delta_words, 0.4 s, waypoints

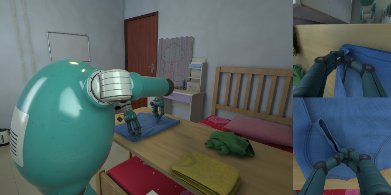R 90 423 1107, 0 100 -1, -71 1 71, 0, tips 0 -1 144, 12 3 145, -12 -1 144. L -53 428 831, 35 87 -36, -61 50 61, 0, tips 0 9 145, 12 -3 147, -12 -3 146. Base. Camera 1273, 0 24 97, 100 -1 0

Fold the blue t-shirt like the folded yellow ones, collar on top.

R left 3 down 4 away 5 tipaway 0t500525482i500479488m500482489 L left 1 away 1t500487494i500512494m500510495 B500500500
